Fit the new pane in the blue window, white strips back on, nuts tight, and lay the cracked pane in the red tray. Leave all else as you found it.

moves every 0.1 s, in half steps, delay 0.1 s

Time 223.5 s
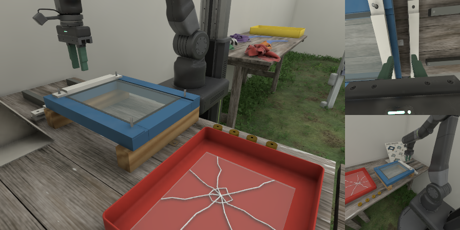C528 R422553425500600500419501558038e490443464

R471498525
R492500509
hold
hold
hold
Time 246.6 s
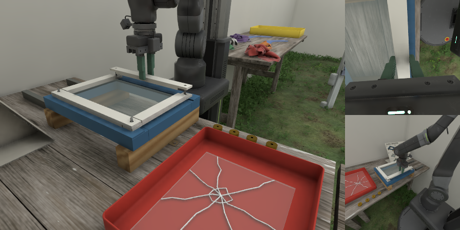C528 R479558417500600500558500581029e514437476

R500498500
hold
R498504500
R498508500
R500506500
R502504502
R502504502
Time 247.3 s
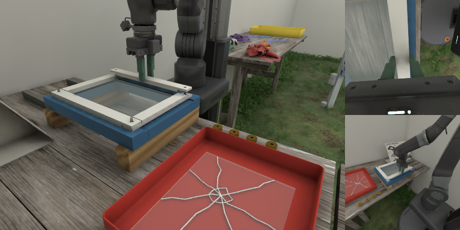C528 R479559417500600500558500581029e514437475

R502504502
R502504502
R502506502500500498500
R502508502
R500510502
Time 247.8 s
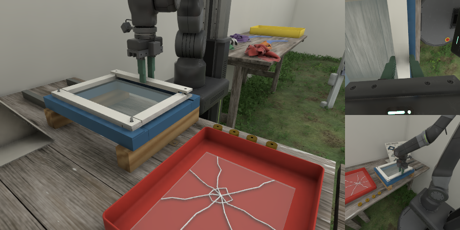C528 R479561417500600500558500582029e513437474

R500510502
R502508502
R502504502
hold
hold
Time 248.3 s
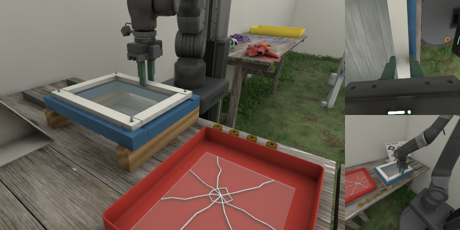C528 R479563417500600500558500582029e513438472

R502500502500500500510
hold
hold
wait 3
R500484500
R502456498500498500500
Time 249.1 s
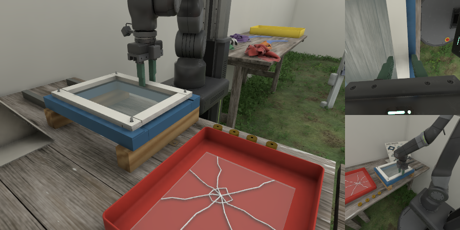C528 R479563417500600500558500582039e513438472

R528446483500486500500
R565458459500466500500
R595476438500450500500
R606490432500444500500
R609498431500442498500
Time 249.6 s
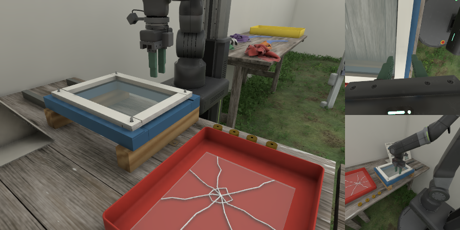C528 R491553409500600500538500592039e517437477

R609502431500440498500
R609502429500440498500
R611500429500442498500
R611500429498442498500
R609502429498442498500
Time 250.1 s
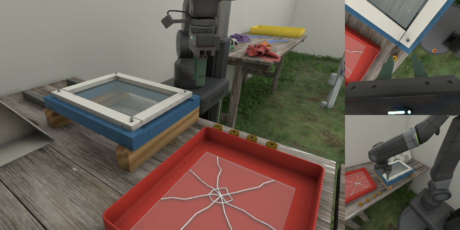C528 R520553391499600501485499599039e524439465

R609502431498442498500
R609500431500440498500
R607510430500442498500
R602528434498444500500
R584556444498454500500
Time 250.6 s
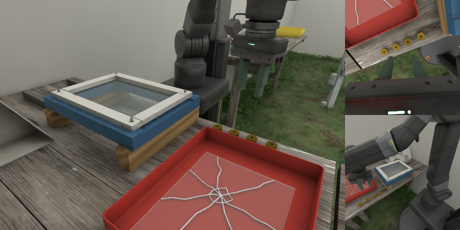C528 R550554372500600501436499577039e536446449

R558586464500468498500
R530596481500484498500
R509578494498494498500
R500548500
hold
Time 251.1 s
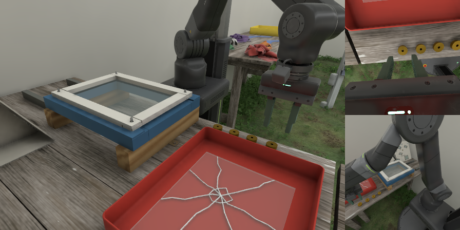C528 R564573363500600501419499558039e547457434

hold
hold
R500500502
hold
R498502502
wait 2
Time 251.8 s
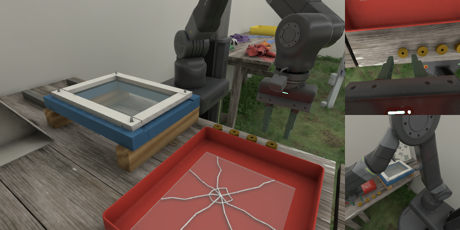C528 R564576363500600500419500558039e548458433

hold
R499522504
R500544502
R500550500
R498538502
R497522504
